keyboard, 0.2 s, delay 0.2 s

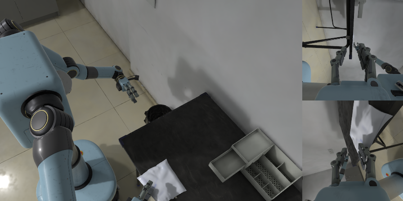R 16 1141 357, 45 33 83, -15 94 -29, 34. L -67 1184 858, 54 2 -84, 2 -100 -1, 36. Camera 1185, 2 81 58, 100 -2 0

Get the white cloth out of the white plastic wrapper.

R> a21 f13 w1 i3 e6 l2
